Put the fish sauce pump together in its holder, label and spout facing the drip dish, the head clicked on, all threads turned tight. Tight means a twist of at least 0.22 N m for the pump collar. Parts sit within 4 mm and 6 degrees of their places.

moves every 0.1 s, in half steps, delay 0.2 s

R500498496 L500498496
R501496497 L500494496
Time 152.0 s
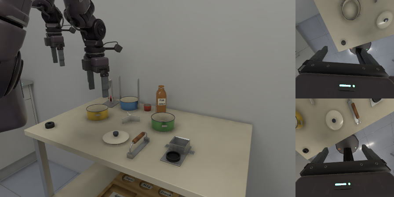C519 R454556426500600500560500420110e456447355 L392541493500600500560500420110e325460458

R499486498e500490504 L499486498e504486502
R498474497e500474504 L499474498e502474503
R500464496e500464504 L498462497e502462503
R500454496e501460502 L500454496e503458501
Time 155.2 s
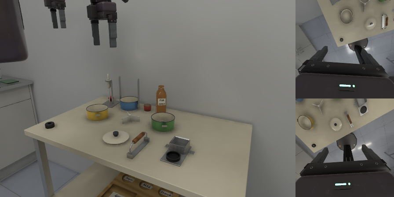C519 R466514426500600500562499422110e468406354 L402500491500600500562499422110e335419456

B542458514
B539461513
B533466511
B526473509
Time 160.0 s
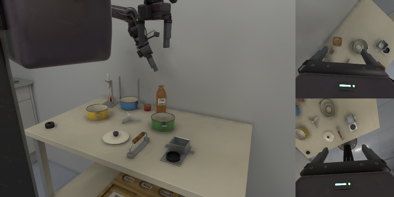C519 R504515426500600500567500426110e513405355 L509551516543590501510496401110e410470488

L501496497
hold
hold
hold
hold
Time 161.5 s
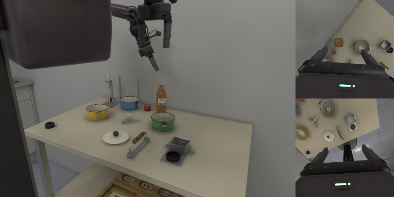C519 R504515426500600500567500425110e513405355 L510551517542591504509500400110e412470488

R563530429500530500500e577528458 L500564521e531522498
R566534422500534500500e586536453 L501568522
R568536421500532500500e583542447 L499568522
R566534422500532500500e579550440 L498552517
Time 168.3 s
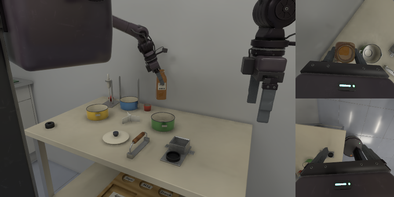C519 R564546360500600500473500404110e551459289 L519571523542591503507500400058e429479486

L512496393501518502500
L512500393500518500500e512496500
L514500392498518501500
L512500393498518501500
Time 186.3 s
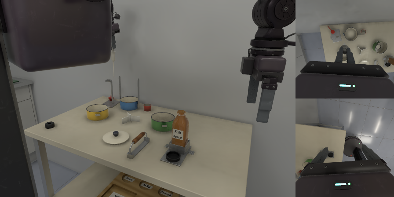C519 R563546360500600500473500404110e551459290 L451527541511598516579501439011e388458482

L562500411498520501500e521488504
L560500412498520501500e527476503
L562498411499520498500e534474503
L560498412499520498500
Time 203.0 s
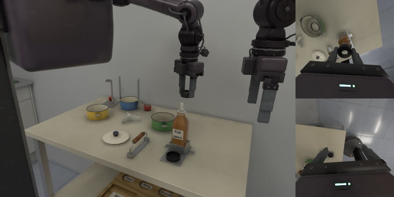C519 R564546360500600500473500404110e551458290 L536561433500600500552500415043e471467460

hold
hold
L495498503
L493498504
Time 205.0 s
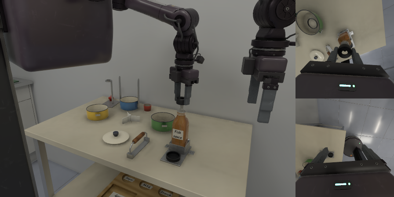C519 R564546359500600500473500404110e551458290 L532567430500600500553500415043e470471461

L496526500e508508491
L496518500e508512493
L496516500
L496516500
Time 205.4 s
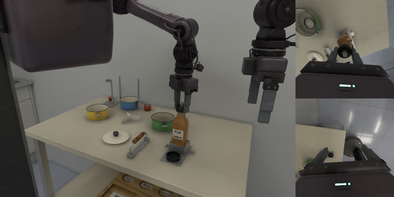C519 R564546359500600500473500404110e551458290 L532575430500600500553500415043e471474460

L497508499
hold
hold
L496502500500528500500
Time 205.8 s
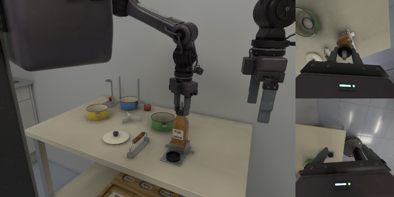C519 R564546359500600500473500404110e551458290 L532578430500600500552500415043e471476460

L496502500500558500500
L496502500500582500500
L496502500500596500500e513472486
L496502500500602500500
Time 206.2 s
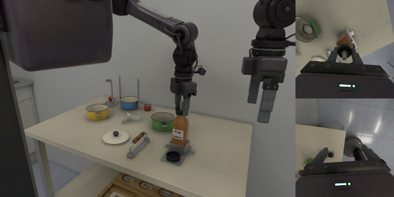C519 R564546359500600500473500404110e551458290 L532578430500600500533500406043e472474459

L496502500502604499500
L496502500500604500500
L497502502500602500500
L497502502502604499500e505496493
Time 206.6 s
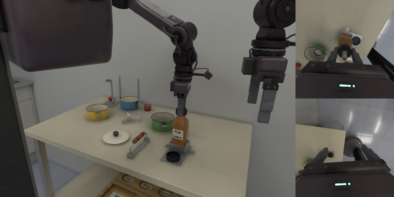C519 R564546359500600500473500404110e551458290 L532578430500600500460500409043e474468456

L496502500502604499500e502510499
L497502502500602500500
L497502502500602500500e505498493
L497502502502604499500e502508499
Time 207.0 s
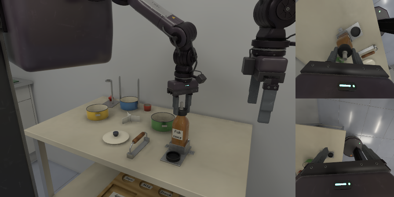C519 R564546359500600500473500404110e551458290 L532578430500600500407500464043e475466455

L497502502502604499500e502510499
L497502502500604500500e502504499
L497502502500602500500e505502493
L497502502500602500500e502504499
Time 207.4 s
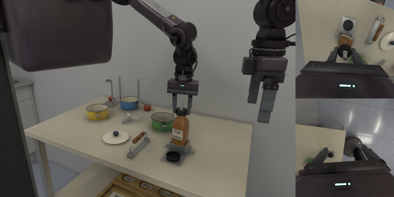C519 R564546359500600500473500404110e551458290 L532578430500600500408500540043e475465455

L497504502502604499500e502506499
L497504502502604499500e505502493
L497504502500602500500e502500496
L497502502500602500500e502506499
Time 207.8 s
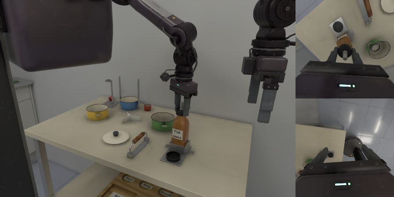C519 R564546359500600500473500404110e551458290 L532578430500600500454500589043e475465455

L497502502500604500500e502506499
L497504502500602500500e505502493
L494504501502602499500e505502493
L494504501502604499500e502506499
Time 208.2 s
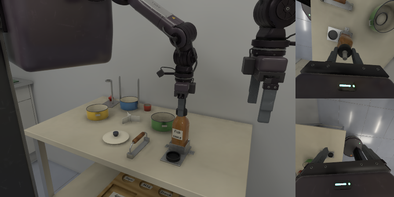C519 R564546359500600500473500404110e551458290 L532578430500600500540500592043e475465455

L497502502500602500500e502506499
L497504502500602500500e504504495
L497504502500602500500e505500493
L497504502500588500500
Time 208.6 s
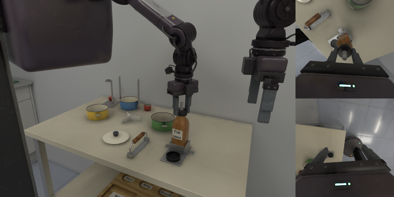C519 R564546359500600500473500404110e551458290 L532578430500600500593500538043e475465455

L497502502502570499500
L495502503502540499500
hold
L497502502500502500500
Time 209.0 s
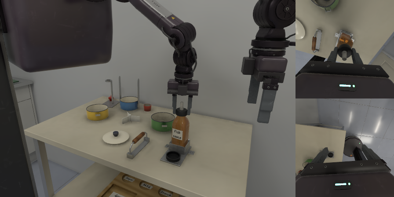C519 R564546359500600500473500404110e551458290 L532578430500600500596500473043e476462453

hold
hold
L497502502502500499513
hold
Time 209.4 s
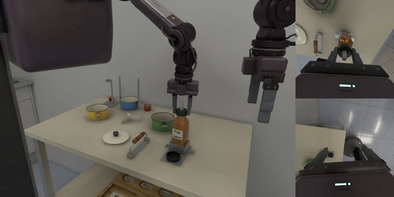C519 R564546359500600500473500404110e551458290 L532578430500600500594500467043e476462452

hold
hold
L496500500500500500500
hold
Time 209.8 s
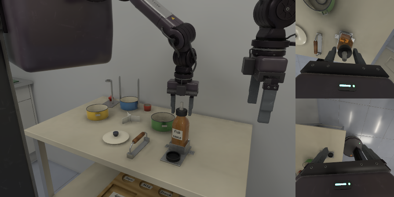C519 R564546359500600500473500404110e551458290 L532579431500600500594500467056e476462452

L495498499500496500500
L496498498500472500500
L497498499500446500500
L498498501500424500500
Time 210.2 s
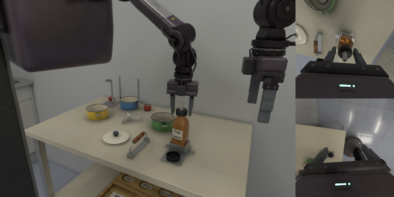C519 R564546359500600500473500404110e551458290 L532579430500600500596500471056e476462452

L498500501500408500500
L496500500500402500500
L496498500500402500500
L496498500502402499500
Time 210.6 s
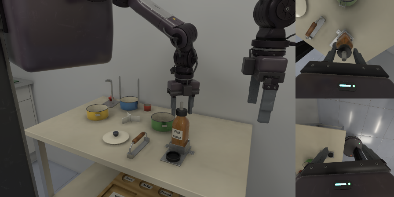C519 R564546360500600500473500404110e551458290 L532579430500600500595500531056e475467455

L496500500502402499500
L497500499500402500500
L497498499500402500500
L496498500500402500500
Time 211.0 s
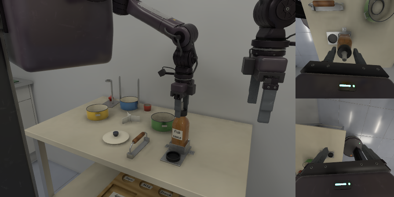C519 R564546359500600500473500404110e551458290 L532579430500600500547500588056e472474458

L496498500499402498500
L496500500500402500500
L497500499500402500500
L497498499502402499500e500518496
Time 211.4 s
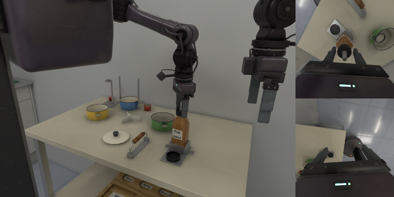C519 R564546359500600500473500404110e551458290 L532579430500600500474500597056e470481461

L497498499502400499500e502504496
L497498499500402500500e504500495
L497498499500404500500e501506495
L497498499500416500500e501508495
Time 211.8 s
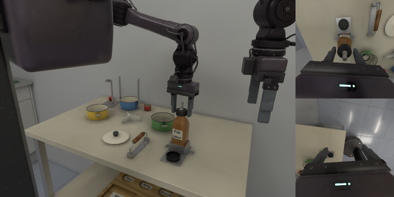C519 R564546359500600500473500404110e551458290 L532579430500600500415500552056e469485461

L496500500500434500500e504496495
L496498500500462500500
hold
hold
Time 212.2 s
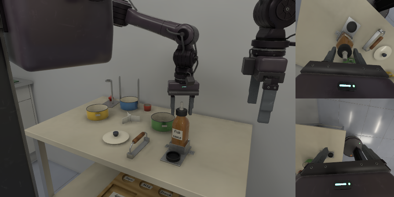C519 R564546359500600500473500404110e551458290 L532579431500600500400500497056e469485461

L496500500500502500482
hold
hold
hold
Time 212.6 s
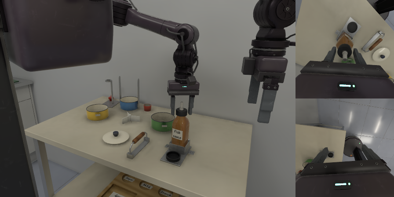C519 R564546359500600500473500404110e551458290 L532579430500600500400500496056e469485461

hold
hold
L497498499499504498494
L497498499499528498500
L497498499500558500500
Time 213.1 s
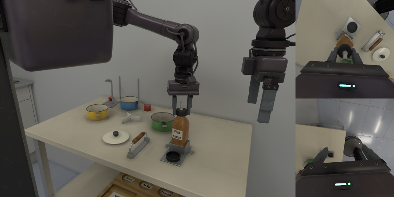C519 R564546359500600500473500404110e551458290 L532579430500600500400500496043e469485461

L497498499500582500500e511474491
L496498500500596500500
L496498500500602500500
L496498500500604500500
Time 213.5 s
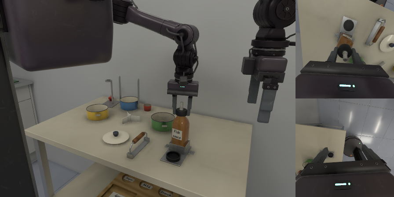C519 R564546360500600500473500404110e551458290 L532579430500600500406500535043e470481460

L496498500500606500500
L496498500500606500500e514466485
L496498500500606500500
L494498501500604500500
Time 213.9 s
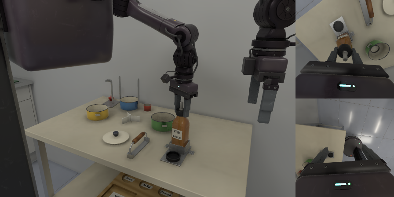C519 R564546359500600500473500404110e551458290 L532579430500600500459500591043e472475459

L494498501500604500500
L494498501501604502500
L495498503501604502500e511488482
L495498503501604502500e504502495
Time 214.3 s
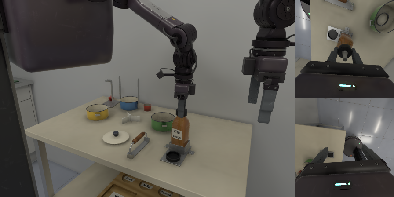C519 R564546359500600500473500404110e551458290 L532579430501600500538500593043e474468456

L495498503501604502500e504506495
L495498503501606502500e504504495
L495498503501604502500
L497498502503602501500e511484480
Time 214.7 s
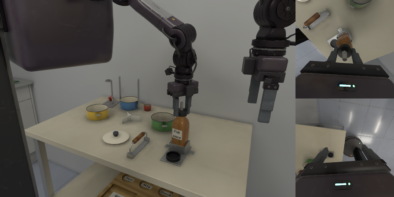C519 R564546359500600500473500404110e551458290 L532579430501600500593500537043e475466455

L497498502503590501500
L497498502501570502500
L495498503503540501500
hold
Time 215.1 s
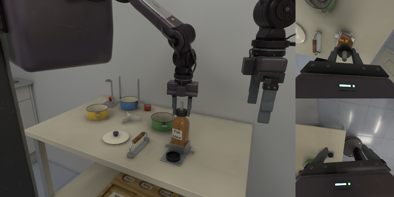C519 R564546359500600500473500404110e551458290 L532579430501600499593499463043e476463453

hold
L498498504501500502513
hold
hold
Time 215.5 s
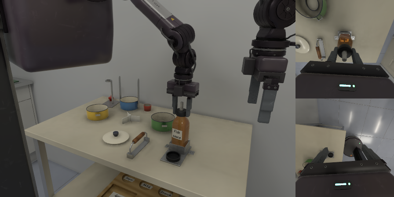C519 R564546359500600500473500404110e551458290 L532579430501600499585499447043e476461451

L495498503
hold
hold
L497498499500494500500
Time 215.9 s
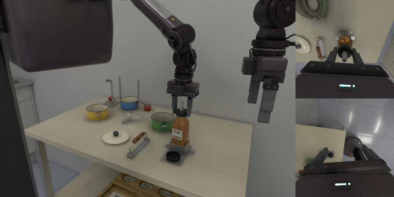C519 R564546359500600500473500404110e551458290 L532579430500600500585500447054e476461451

L498498497500472500500
L497498495502444499500
L495500499502420499500
L497500502500406500500
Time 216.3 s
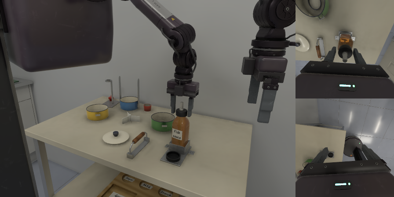C519 R564546359500600500473500404110e551458290 L532579430500600500589500455056e476462452

L497498502499400498500
L496498500499400498500
L497500499500398500500
L497498499500398500500
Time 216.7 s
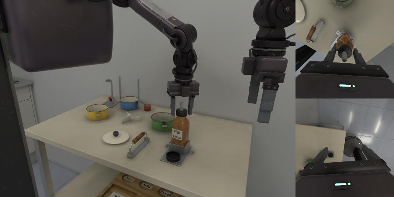C519 R564546359500600500473500404110e551458290 L532579430500600500599500512056e474468456

L497498499500400500500
L496498500500400500500
L496500500500398500500
L496500500500398500500
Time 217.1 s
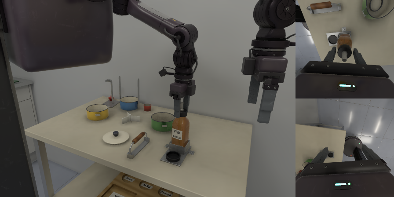C519 R564546359500600500473500404110e551458290 L532579430500600500555500584056e472475459

L497498499500400500500
L497498499502400499500
L496498500502398499500
L496500500500398500500e501510497
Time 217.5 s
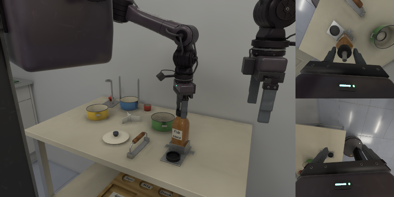C519 R564546360500600500473500404110e551458290 L532579430500600500480500598056e470482460

L497500499500400500500
L497498499500400500500e504496495
L496498500500398500500
L497496499500398500500e502498496
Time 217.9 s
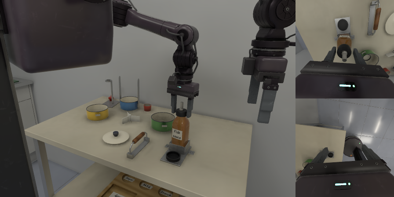C519 R564546359500600500473500404110e551459290 L532579430500600500417500556056e469486461

L495500499500400500500e502496496
L497498499502400499500e503500494
L497498499500398500500e501508495
L497498499499398498500e503500498
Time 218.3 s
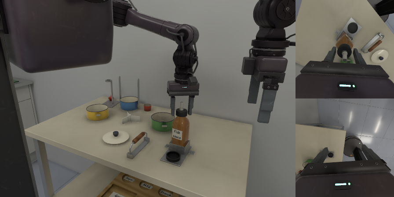C519 R564546359500600500473500404110e551458290 L532579430500600500402500481056e469485461

L497500502500400500500e502498496
L497498502500400500500e504500495
L496498500500398500500e502500496
L496498500500400500500e502504496
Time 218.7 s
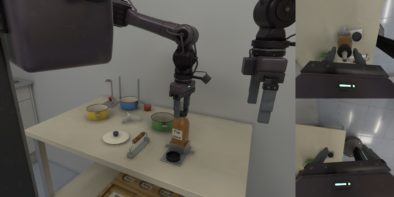C519 R564546359500600500473500404110e551458290 L532579430500600500443500418056e469485461

L497498499500414500500e504498495
L496500500500432500500e506498494
L497498499500462500500
hold
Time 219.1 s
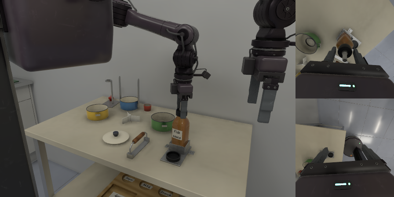C519 R564546359500600500473500404110e551458290 L532579430500600500513500401056e469485461

L496498500499498498500
L496498500499500498482
hold
L497498499
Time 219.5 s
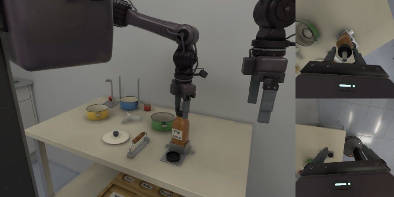C519 R564546359500600500473500404110e551458290 L532579430500600500530500405056e469485461

hold
hold
hold
hold
